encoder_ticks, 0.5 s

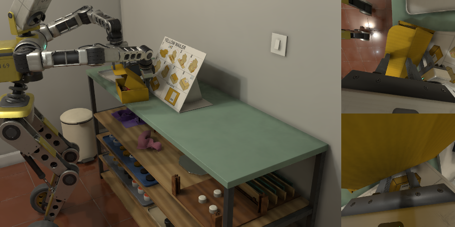R joints 92 11 -106 49 -61 66 28, 594 -26 53, 4 37 -93, -7 93 37, 40. L joints 110 8 -102 80 -71 85 -17, 462 -17 161, 5 1 -100, 100 8 5, 44. Torso joints 352. Base. Camera 338 -1935 751, 18 89 -41, 98 -21 -3
3096,2169,845,2601,1359,2795,2362,40,3304,2136,888,2953,1239,3011,1860,44,352,0,0,2048

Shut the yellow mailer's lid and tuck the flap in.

3098,2170,844,2610,1358,2792,2370,40,3348,2137,777,3140,1003,2847,2074,47,350,0,0,2048
